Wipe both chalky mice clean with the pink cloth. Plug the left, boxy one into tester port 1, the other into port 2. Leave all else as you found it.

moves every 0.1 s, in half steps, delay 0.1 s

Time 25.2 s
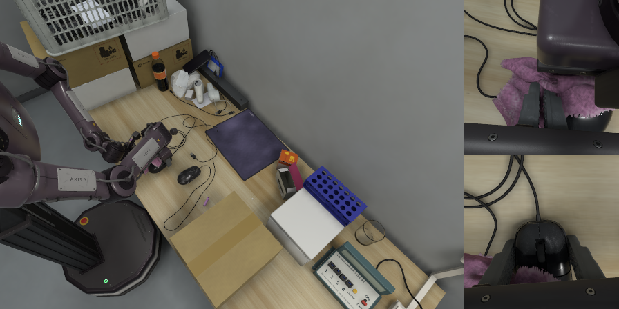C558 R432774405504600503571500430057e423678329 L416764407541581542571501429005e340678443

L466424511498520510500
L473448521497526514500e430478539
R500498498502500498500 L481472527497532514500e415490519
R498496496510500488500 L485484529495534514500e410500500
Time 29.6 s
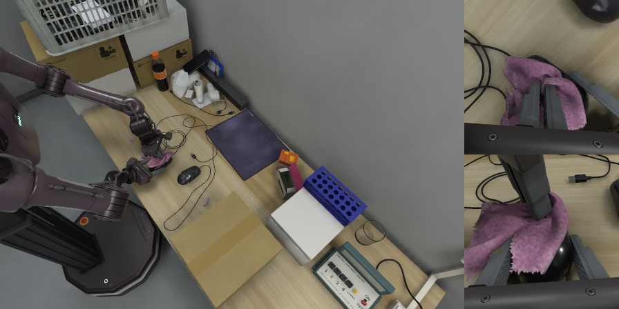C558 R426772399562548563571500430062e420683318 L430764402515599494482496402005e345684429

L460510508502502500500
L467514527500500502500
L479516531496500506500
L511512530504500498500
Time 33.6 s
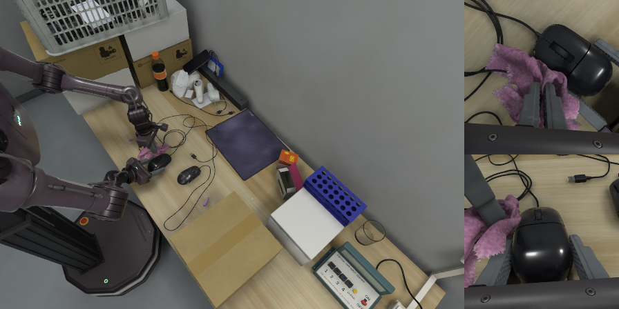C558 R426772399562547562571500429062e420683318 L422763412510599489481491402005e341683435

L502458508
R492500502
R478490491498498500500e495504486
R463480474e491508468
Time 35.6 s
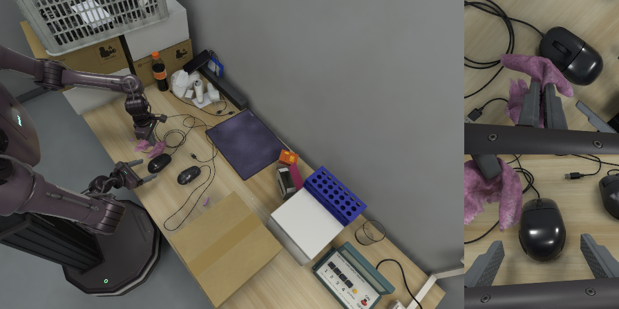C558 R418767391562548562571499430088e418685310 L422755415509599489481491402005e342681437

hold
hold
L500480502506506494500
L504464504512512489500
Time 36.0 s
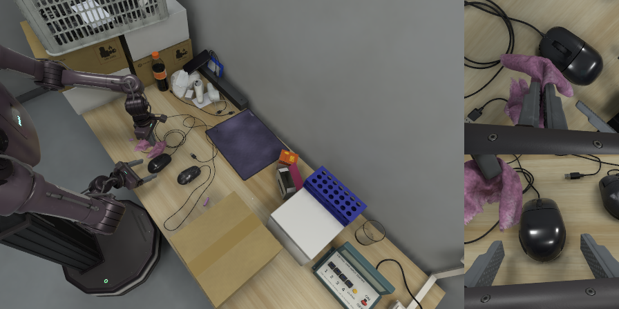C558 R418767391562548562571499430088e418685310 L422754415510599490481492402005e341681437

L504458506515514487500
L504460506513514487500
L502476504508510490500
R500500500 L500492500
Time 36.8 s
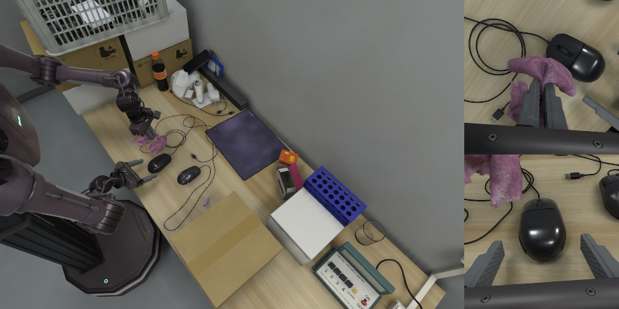C558 R418767391562548562571499430088e418685310 L423746416519598498470504405005e338680440

hold
L498498500
hold
L500500500
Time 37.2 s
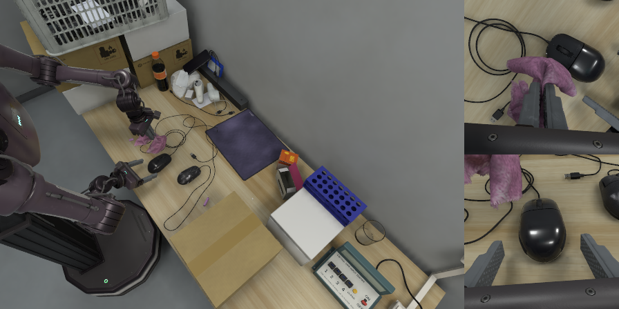C558 R418767391562548562571499430088e418685310 L423746416519598498470504405005e338680441

hold
hold
hold
hold
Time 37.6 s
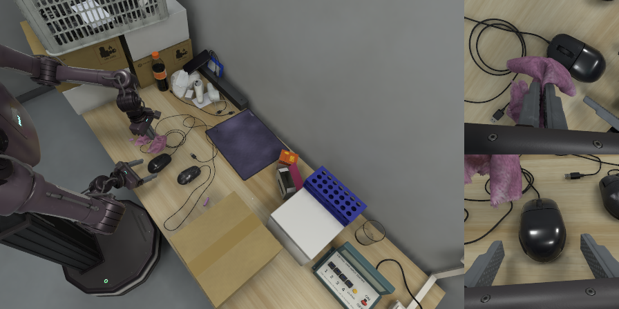C558 R418767391562548562571499430088e418685310 L423746416519598498470504405005e338680441

hold
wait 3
B501499499
hold
B502499498
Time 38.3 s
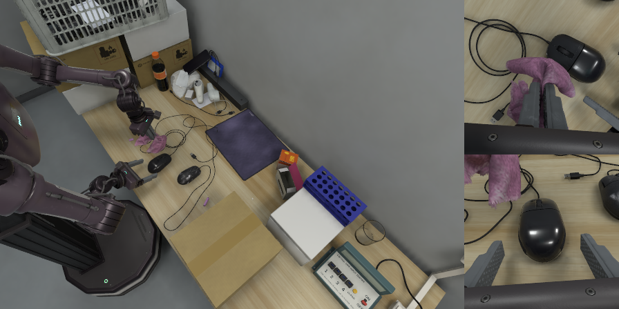C558 R419767391562548562571499430088e418685310 L424746416519598498470504405005e338680440

B502499498
B502499497
B502498497
B502498497
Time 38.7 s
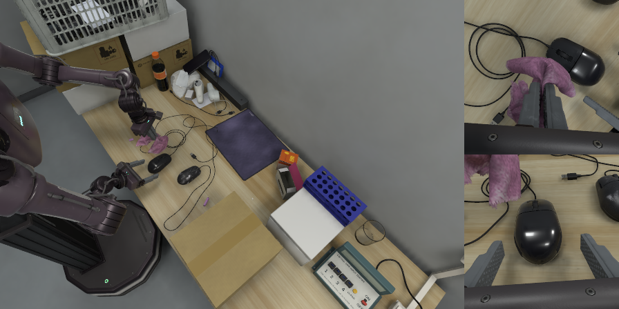C558 R420767391563548562570499429088e418685310 L425746416519598498470504405005e340680441

L498498498 B503498497
B503498497
B503498496
B503498496
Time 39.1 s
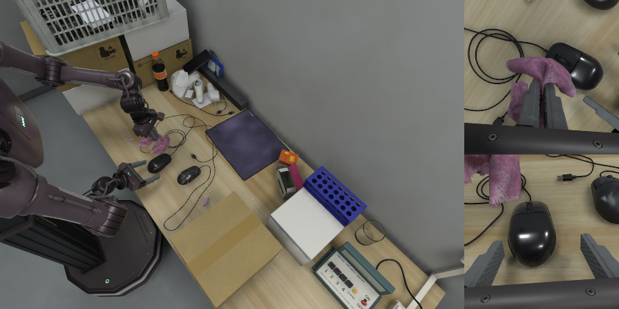C558 R422767390563548561570499428088e420685308 L428746415519598498468504405005e343680440

B504497496
B504497496
B504497495
B504497495
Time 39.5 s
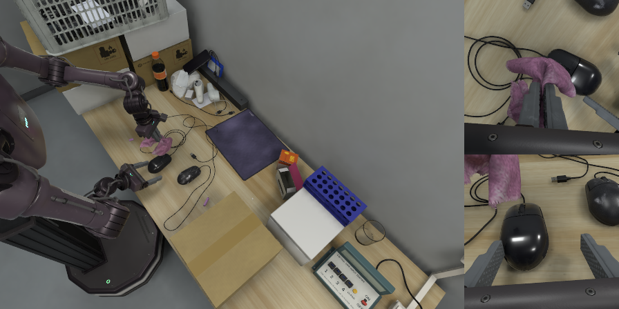C558 R425767388564548560569500427088e422685307 L431746413519598497467504406005e346680440

B504497495
B504497495
B504497494
B504497494
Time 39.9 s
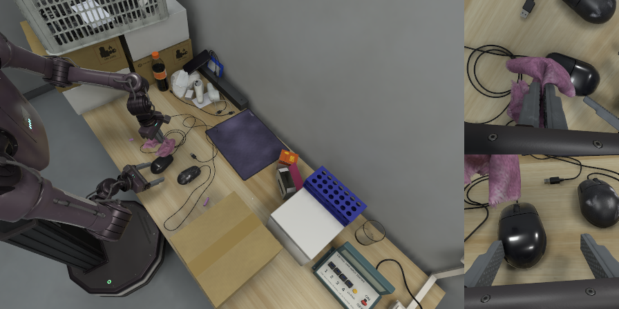C558 R428767387565548559568499426088e423685306 L434746412519598497466504406005e350680440

B504497495
B504497495
B505497495
B505497494
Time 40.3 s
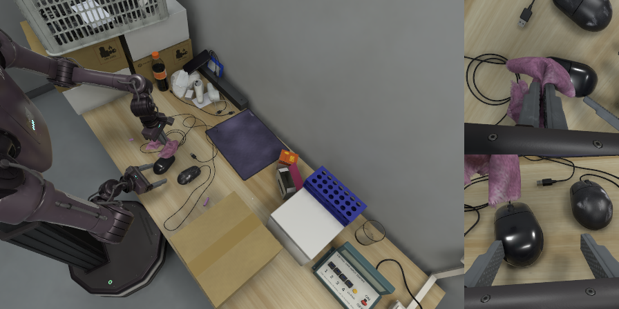C558 R431767385566548558566500425088e425685304 L437746410519598497464504407005e354680440

B504496495
B504496495
B504497495
B504498495
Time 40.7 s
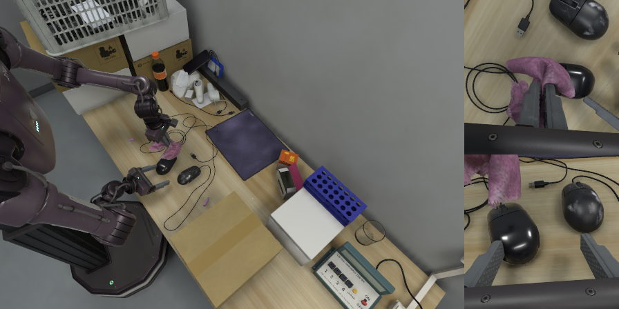C558 R434767384567548557565500424088e426685303 L441746408519598496463504407005e357680439

B504497495
B504497495
B503497496
B503498496
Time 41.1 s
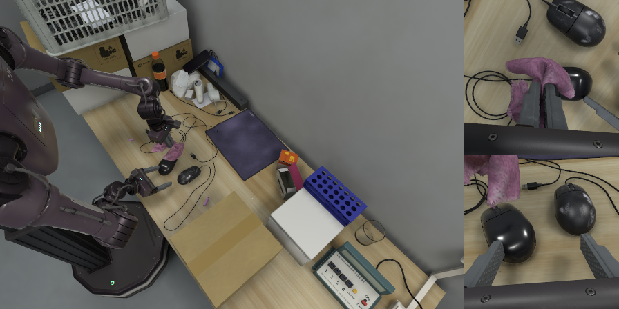C558 R436767382568548556564500423088e428685301 L444746407519598496461504408005e360680439

B503498496
B503498496
B503498497
B503498497
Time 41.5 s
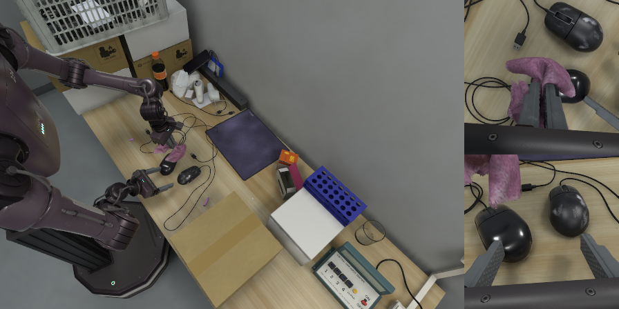C558 R438767381568548555563500422088e429685300 L446746405519598496460504408005e364680438

B502498497
B502498497
hold
B502499498
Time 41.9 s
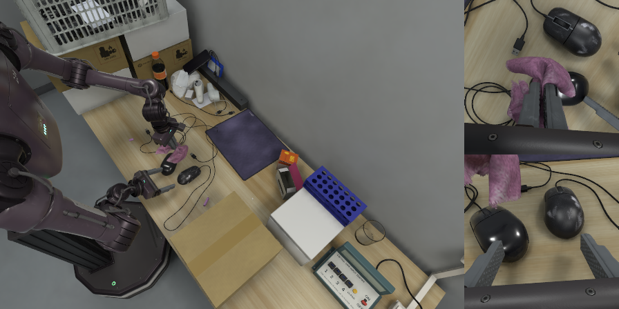C558 R440767380569548555562500422088e430685299 L448746404519598496460504409005e366680438

hold
hold
B500500499
hold
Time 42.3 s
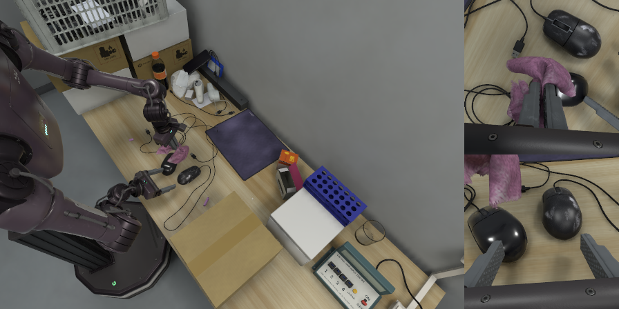C558 R441767380569548555562500422088e430685299 L449746404519598496459504409005e366680438

B502498498
B505496495
B505496494
hold
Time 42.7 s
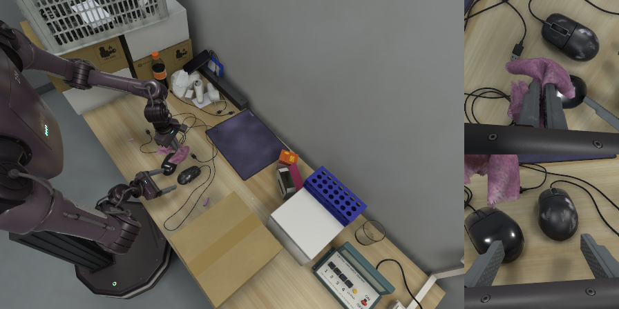C558 R443767378570548554561500421088e432685298 L451746402519598495458504409005e369680437

hold
hold
hold
hold
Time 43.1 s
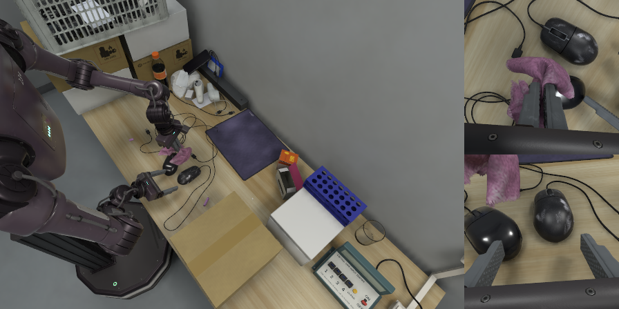C558 R443767378570548554561499421088e432685297 L451746402519598495458504409005e369680437

hold
hold
hold
hold
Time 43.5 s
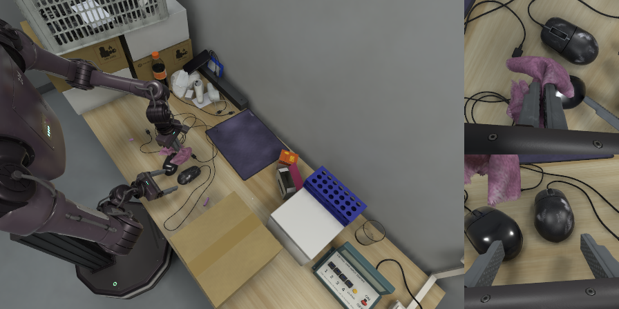C558 R443767378570548553561499421088e432685298 L451746402519598495458504409005e370680437

hold
hold
hold
R515484483500496500497e517490467
R529470469500492502500e531482439
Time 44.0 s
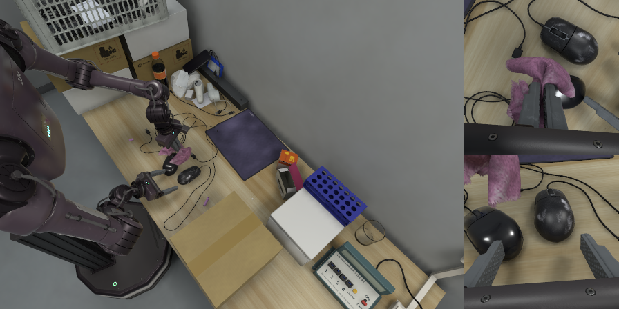C558 R443767378569548554562499421088e433685295 L451746402519598495458504409005e370680437

R523476477e524484455
hold
R500498500
hold
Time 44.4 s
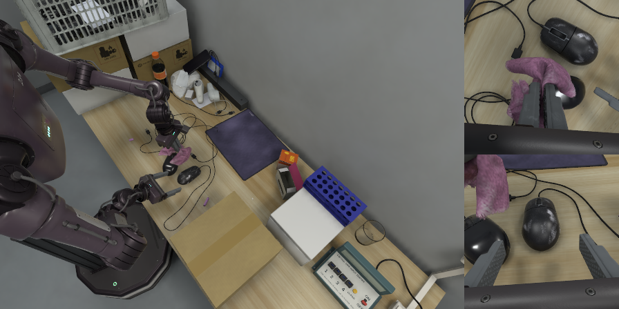C558 R447763374567549556564500423085e436683289 L451746402519598496458504409005e370680437

hold
hold
hold
hold
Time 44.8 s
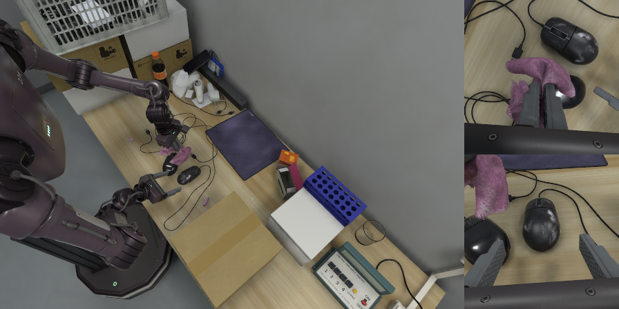C558 R447763374567549556564500423085e436683289 L451746402519598495458504409005e370680437

hold
hold
hold
hold
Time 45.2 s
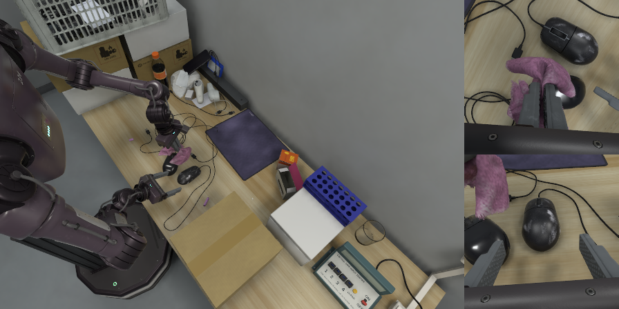C558 R447763374567549556564500423085e436683289 L451746402519598495458504409005e370680437

hold
hold
hold
hold
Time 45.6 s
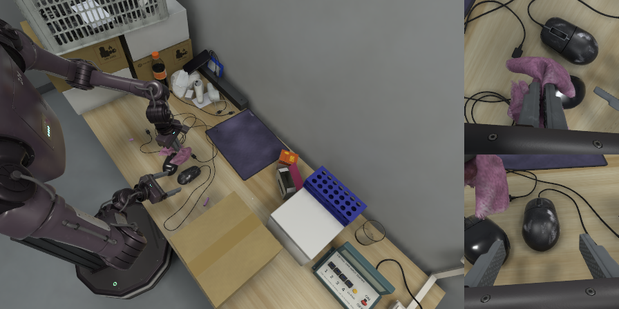C558 R447763374567549556564500423085e436683289 L451746402519598495458504409005e370680437

hold
hold
hold
R519520517
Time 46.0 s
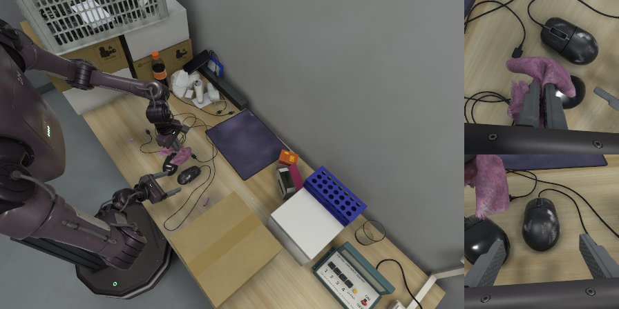C558 R447763374567549556564500423085e436683289 L451746402519598495458504409005e370680437

R539538536
R542536538
R535526531500498500500
R531518527
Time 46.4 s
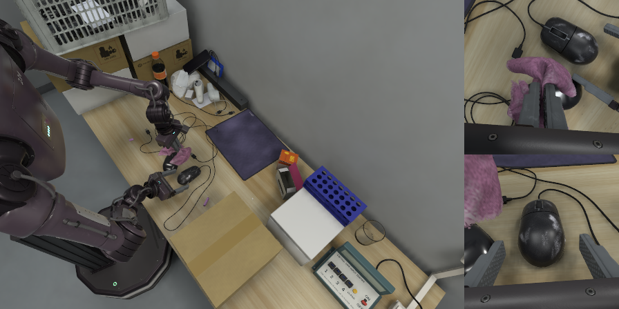C558 R456771382567548556564500423085e434684295 L451746402519598495458504409005e370680437

R527512523500500500500
R517506515
hold
hold
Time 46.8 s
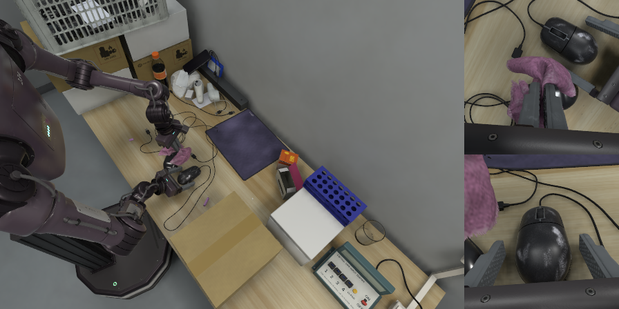C558 R460772385567548557564500423085e434684298 L451746402519598496458504409005e370680437

R502500500500500500460
R502500500500500500460
R502500500500500500460
hold
R498500500500500500465
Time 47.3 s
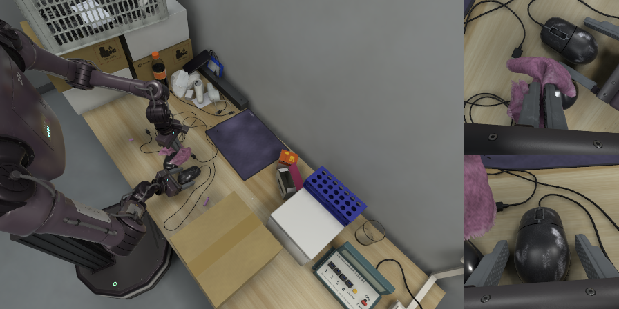C558 R460772385567548557564500424062e434684297 L451746402519598495458504409005e370680437

hold
hold
hold
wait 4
L527524473
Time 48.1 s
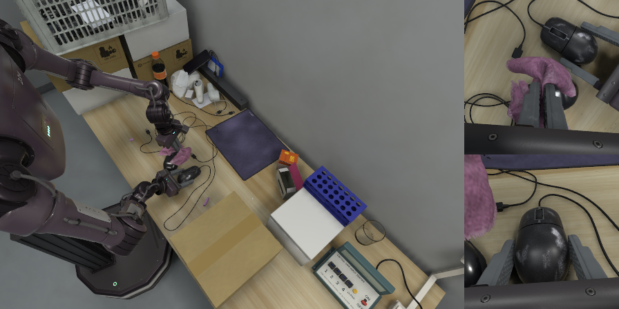C558 R460772385567548557564500423059e434684297 L451746402519598495458504409005e370680437

L556548448
L563558441
L554558448
L533560469
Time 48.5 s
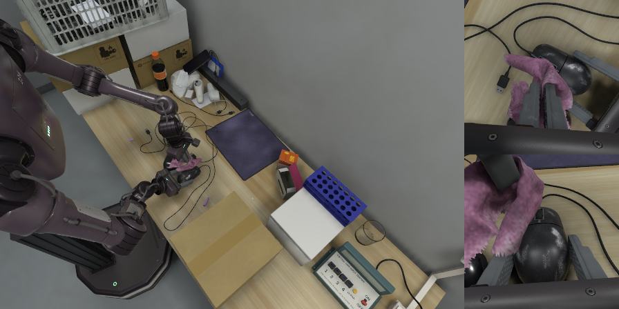C558 R460772385567548557564500424059e434684298 L463758391518598496458504409005e381681428

L509556486500500500500
L481534481492498510500
L463508472483500517500
L458504488492500510500
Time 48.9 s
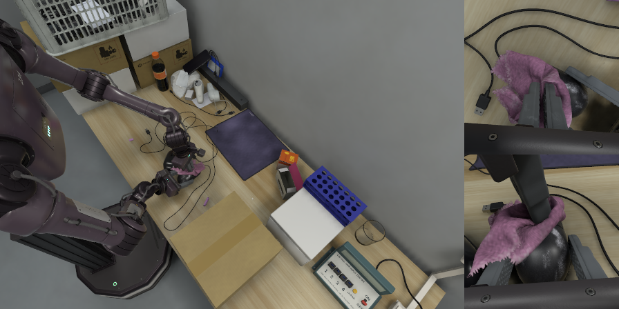C558 R460772385567548557564500423060e434684297 L462765387513599490459496409005e383681424

L464510508502500500500
L471516525500502502500
L485518533496502508500
L515516531504500498500
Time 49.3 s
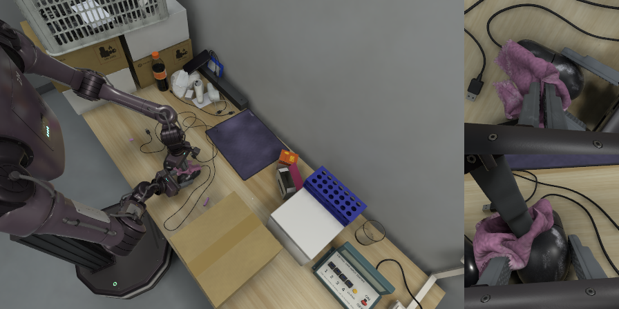C558 R460772385567548557564500424059e434684297 L457766391511599489458495409005e379682427

L541506518515500485500
R500500500 L548502512513500485500
L544504508
L536502492
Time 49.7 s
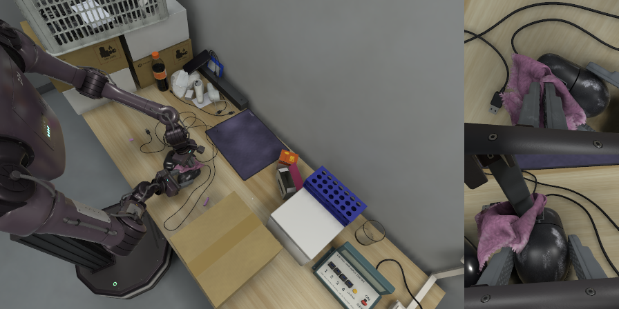C558 R460772385567548556564500423059e434684297 L467767395519598496458504409005e383680427

L529500469
L510494456
R492500506500496500500 L488492449496500500500
L464492440486500511500
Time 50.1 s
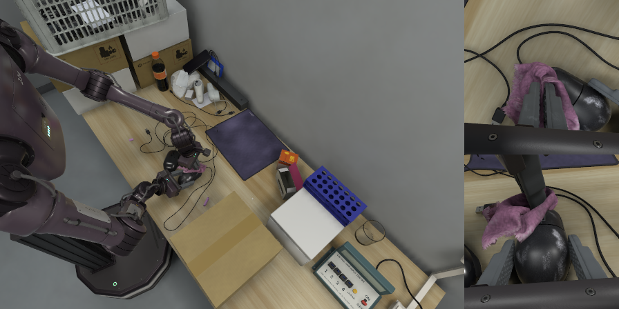C558 R461772383569548554562499422060e434684297 L470766391519598498459506409004e387680424

L454496444479500521500
L474504455483502515500
L497510468
L513516487498500504500
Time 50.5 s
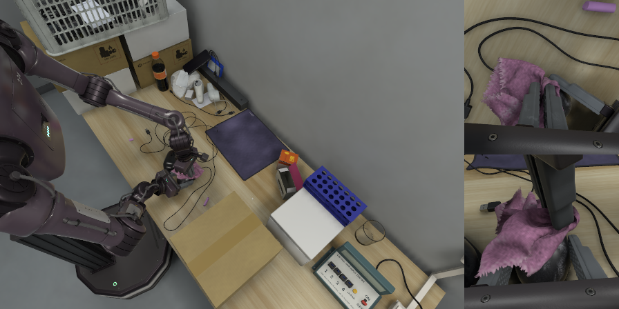C558 R460772384568548555564499423059e434684297 L465765381510599488458493409005e388681418

L522520495
L528526501
L528528509502500498500
L521522515510500488500
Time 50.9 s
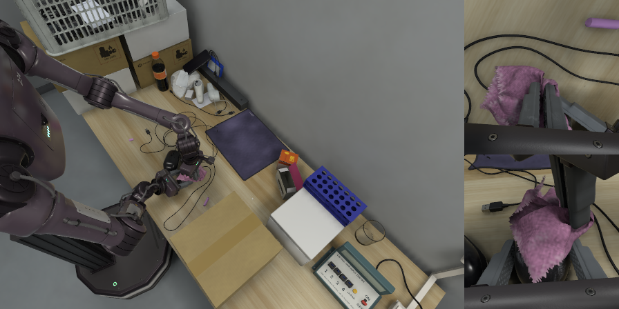C558 R460772385567548556564500423059e434684298 L472769380509599487458492409005e395678414

L517512523517500479500
L518506541513500485500
L516504559
L503500570
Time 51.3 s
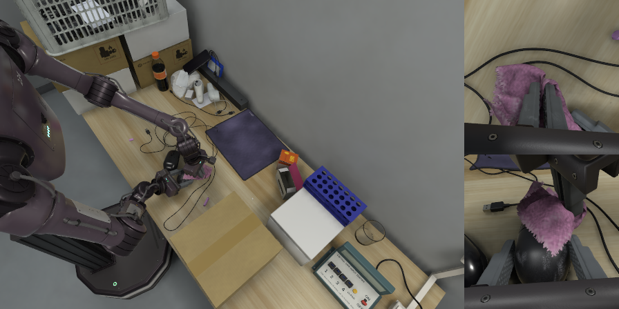C558 R460772385567548557565500424059e434684297 L476771388519598495458504409005e393678417

L483498571e482494545
L456498558e462504552
L436502541502500500500
L431502513
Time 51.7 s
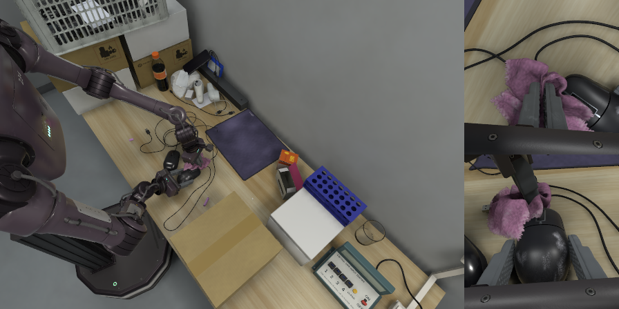C558 R460772385567548556564500423059e434684297 L471771400519598496458504409005e389678425

L436498489498500502500
L451494480490500512500
L467492479483500521500
L485494485487500515500
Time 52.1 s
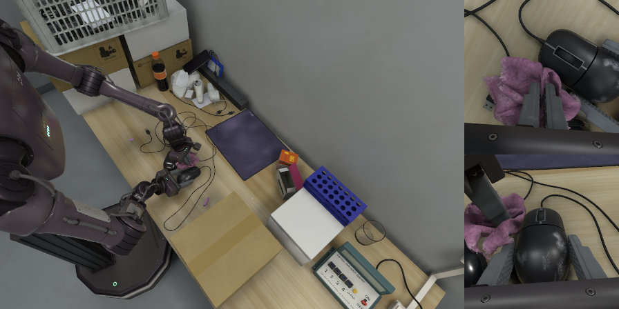C558 R460772385567548556564500423059e434684298 L458771398514599491458498409005e378681431

L496498494496500506500
hold
L498498498
R498500500500500500526 L498492500
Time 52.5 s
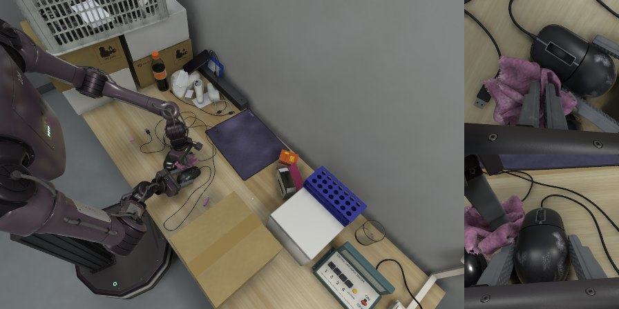C558 R460772385567548556564500423059e434684298 L457770397509599487459492409005e380681429

L498458506
L497424514
L489414520498494494500
L477426521497486488500
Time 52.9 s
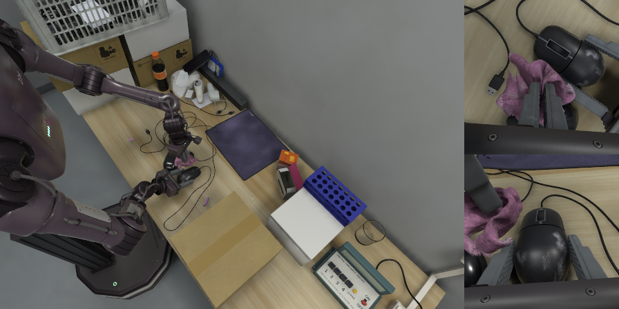C558 R460772385568548556564500423068e434684298 L457757400511599487460493409005e377680432

R498500502 L465450519495480482500
R498500504500500502500 L459470516495478478500
R502500506492500512500 L455482514495478476500
R504500508481500521500 L457484514495478476500
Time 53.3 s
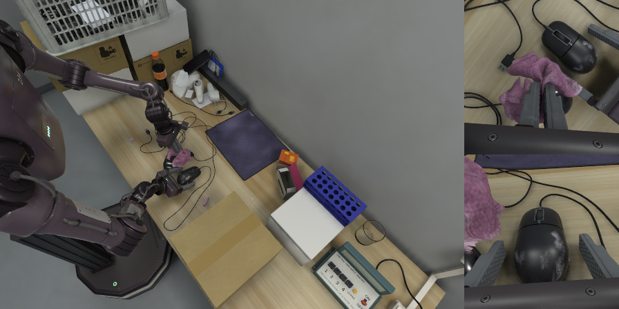C558 R460772385567550556564500423085e434684297 L450749403526596487472494404005e363681438

R508500508479500525500 L459484512495478478500
R510498506479500525500 L464484510495478478500
R508496504479500525500 L478490505497480480500e439474521
R506496506479500525500 L492494498499484484500
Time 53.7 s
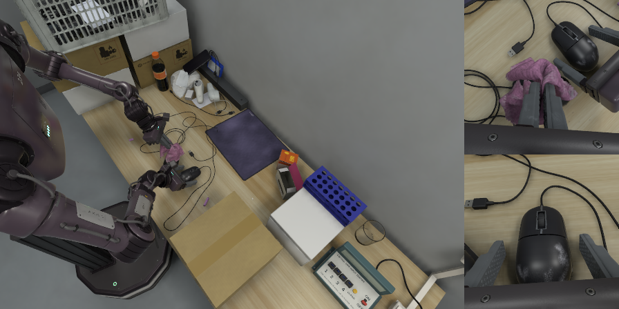C558 R462772387554572545564500423085e442679292 L441746406545589490489494401005e339675446

R506498504479500525500 L500496492499484486500
R506500504479500525500 L501500486497486486500
R504502502479500525500 L497500480497486484500
R504502502479498527500 L495498478499486484500
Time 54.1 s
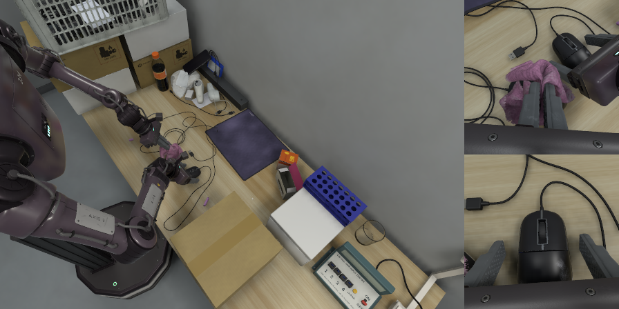C558 R464772388539586532564500423085e442679293 L441746403555583493499493400005e334674445

R504504502477498527500 L495498474499484486500
R506504502477500525500 L495498470497484486500
R504504504479500525500 L493500466497486484500
R504504504479500527500 L492500460499486484500
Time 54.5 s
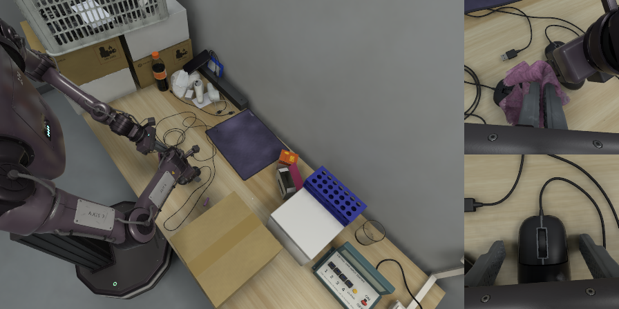C558 R465773389523595519564500423085e441680299 L440746398563577498508490401005e331676443

R504504502479500527500 L490500456499484486500
R502502502479500525500 L490500456497486486500
R500500500487498515500 L493500472498492492500
R498498500
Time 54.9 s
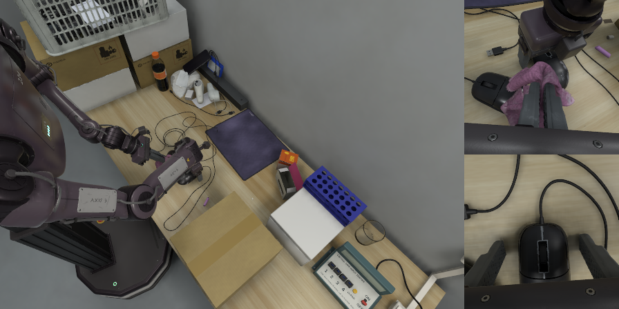C558 R466774390504600504564500424085e440677318 L438746389571570503517487402005e330681434

hold
R500498498500500498460
R500498498500500498460
R498498498500502500460 L498498498500498500500
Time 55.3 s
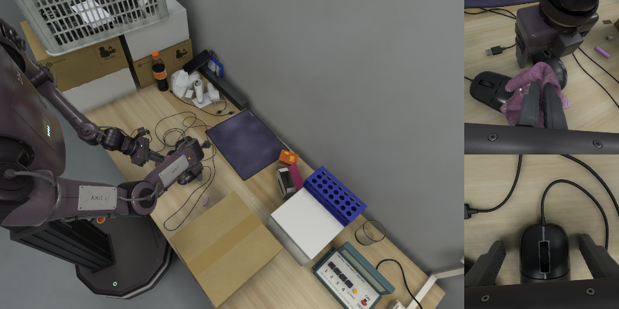C558 R466774390504600503565500424085e440677318 L438746389571570503517487402005e330681434

hold
R498500498500500500460
R500500498500500500473
R500498498
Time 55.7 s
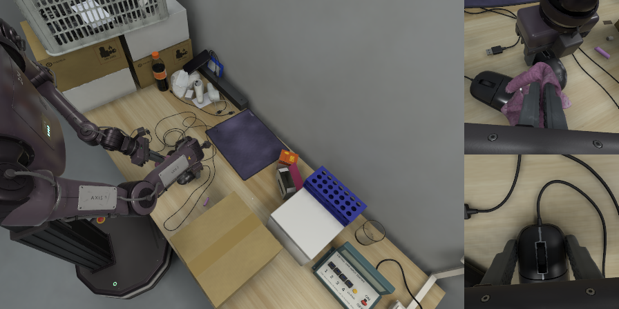C558 R466774390504600503564500423054e440677319 L438746389571570503517487402005e330681434

hold
hold
hold
hold
